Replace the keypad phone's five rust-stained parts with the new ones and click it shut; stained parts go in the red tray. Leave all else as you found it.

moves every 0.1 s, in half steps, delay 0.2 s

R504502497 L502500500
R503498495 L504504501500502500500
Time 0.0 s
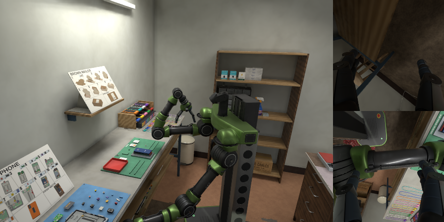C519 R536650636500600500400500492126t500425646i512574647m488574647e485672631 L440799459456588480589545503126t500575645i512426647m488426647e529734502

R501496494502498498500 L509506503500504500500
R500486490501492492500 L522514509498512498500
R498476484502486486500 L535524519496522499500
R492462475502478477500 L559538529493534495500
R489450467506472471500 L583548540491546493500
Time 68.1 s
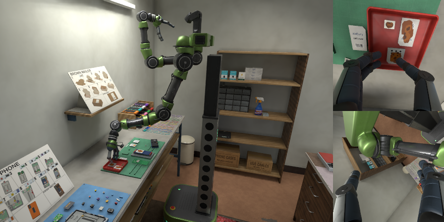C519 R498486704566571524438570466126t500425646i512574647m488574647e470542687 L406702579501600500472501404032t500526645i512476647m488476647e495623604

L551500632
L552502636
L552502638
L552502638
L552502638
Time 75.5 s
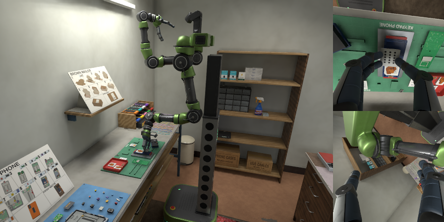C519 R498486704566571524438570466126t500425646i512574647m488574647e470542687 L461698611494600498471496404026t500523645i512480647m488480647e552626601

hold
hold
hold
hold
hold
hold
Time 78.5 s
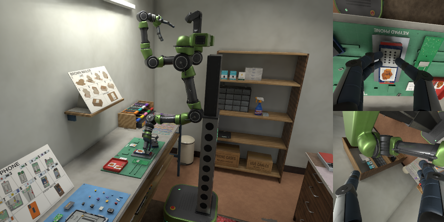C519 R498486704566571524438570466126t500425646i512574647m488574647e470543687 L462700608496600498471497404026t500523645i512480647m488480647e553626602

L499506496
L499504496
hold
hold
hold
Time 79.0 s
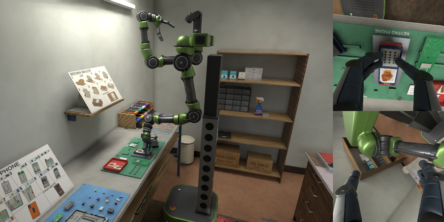C519 R498486705566571524438570466126t500425646i512574647m488574647e470542687 L462701608501600500471501404026t500523645i512480647m488480647e551626603

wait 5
Lt500492498i500505498m500505498
Lt500498499i500500499m500500499
Lt500501500i500497500m500497500
Lt500502500i500496500m500496500
hold
L501500496t500502500i500498500
hold
L501500496
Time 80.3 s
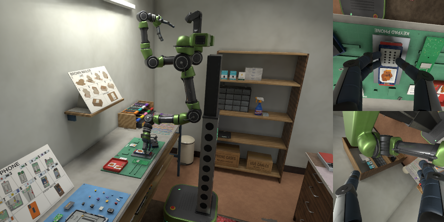C519 R498486704566571524438570466126t500425646i512574647m488574647e470542687 L462701608501600500471501404032t500525645i512476647m488476646e551626603

L502496498
L500490498
L496484499
L490480502
L480480503
L469484507
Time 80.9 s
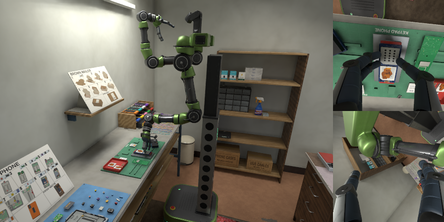C519 R498486704566571524438570466126t500425646i512574647m488574647e470542687 L461699608500600500471501404032t500525645i512476647m488476646e551626603

L459490511
L454496513
L455502511
L459504511
L473506506
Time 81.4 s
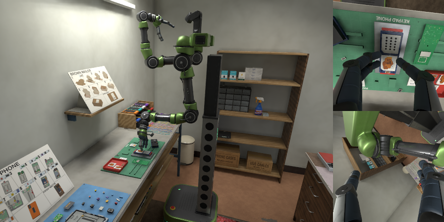C519 R498486704566571524438570466126t500425646i512574647m488574647e470542687 L454696611501600500471501404032t500525645i512476647m488476646e545628604

L482506503500500502500
L492506499
hold
L500504498
hold
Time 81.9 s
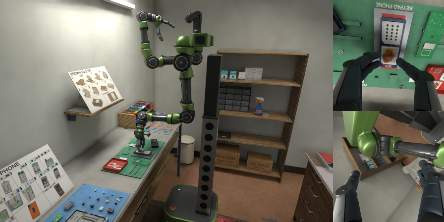C519 R498486704566571524438570466126t500425646i512574647m488574647e470542687 L449697612500600500471500404032t500525645i512476647m488476646e539629606

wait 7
L501504496
L501508496
L501514496
L501518496
L502520498
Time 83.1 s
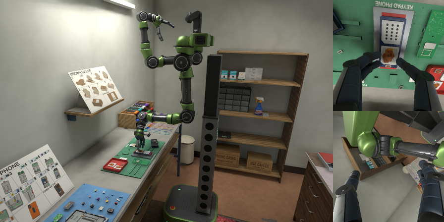C519 R498486704566571524438570466126t500425646i512574647m488574647e470542687 L449697612500600500471500404032t500525645i512476647m488476646e539629606

L502520498
L502516498
hold
hold
hold
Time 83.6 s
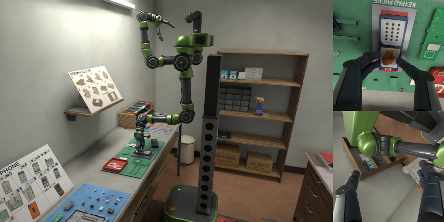C519 R498486704566571524438570466126t500425646i512574647m488574647e470542687 L449700612500600500471500404032t500525645i512476647m488476646e538629606

Lt500497500i500504500m500504500
Lt500496500i500505500
Li500505500m500504500
Lt500496500i500505500m500504500
Lt500501500i500505500m500504500
Lt500499500i500501500m500501500
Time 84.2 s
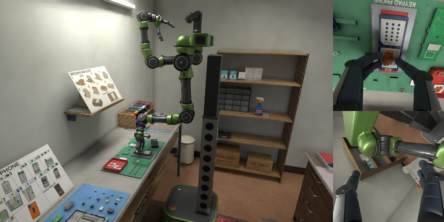C519 R498486704566571524438570466126t500425646i512574647m488574647e470542687 L449701612500600500471500404026t500523645i512479647m488479647e538629606

Lt500495499i500504499m500503499
Lt500491497i500506497m500505498
Lt500489496i500508497m500507497
hold
L502500498t500490497
L502496498
L502492498
L501488496
L501488496
L501490496
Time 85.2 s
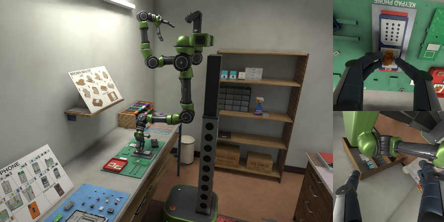C519 R498486704566571524438570466126t500425646i512574647m488574647e470542687 L449700612500600500471500404026t500523645i512479647m488479646e539629606

hold
hold
hold
hold
L494498491
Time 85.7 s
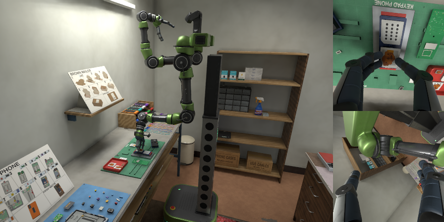C519 R498486704566571524438570466126t500425646i512574647m488574647e470542687 L449698612500600500471500404026t500523645i512479647m488479646e539629606

L485494482
L464490463
L445488446
L422490429
L410492417
L401496410
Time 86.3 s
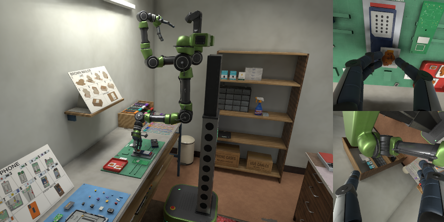C519 R498486704566571524438570466126t500425646i512574647m488574647e470542687 L442696606500600501471501404026t500523645i512479647m488479646e536629607

L398498407
L398500405498500500500
L398502405
L402508408
L410516415500500500500
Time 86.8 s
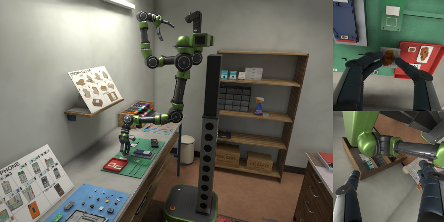C519 R498486704566571524438570466126t500425646i512574647m488574647e470542687 L422696589500600501471501404026t500523645i512479647m488479646e517629608

L428528430
L447538448
L471542468
L487538484
L497528492
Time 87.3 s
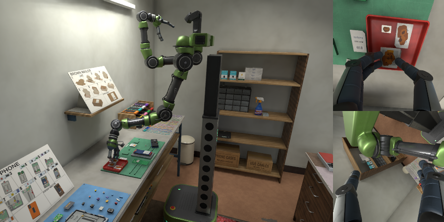C519 R498486704566571524438570466126t500425646i512574647m488574647e470542687 L406700574501600501471501404026t500523645i512479647m488479646e497624604

L499518496m500507498
Lt500493498i500506498m500505499
Lt500498499i500500499m500500499
Lt500502500i500497500m500497500
L504502497i500497500m500497500
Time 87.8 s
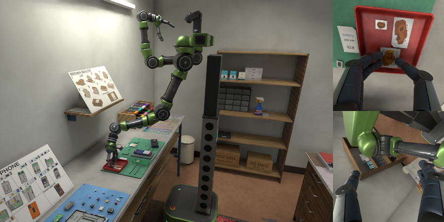C519 R498486705566571524438570466126t500425646i512574647m488574647e470542687 L405705573501600500471501404026t500523645i512479647m488479647e493622602

Li500497500
hold
hold
L504500497
hold
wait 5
